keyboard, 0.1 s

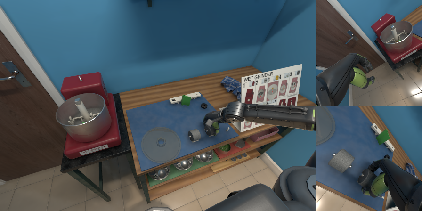R 279 584 408, 17 98 -12, -32 17 93, 49, tips 15 15 124, 24 79 126, 7 79 125, -10 40 64, -21 39 58. L -460 301 130, 1 100 0, 35 -1 -94, 21, tips 15 -29 125, 24 -64 125, 6 -65 125, -10 -40 66, -22 -39 59. Base. Head -21 45. Camera 627, 0 71 71, 100 0 0

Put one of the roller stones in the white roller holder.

R> a4 r11 w1 x15 index 0 -1 -1 ring 0 0 -1
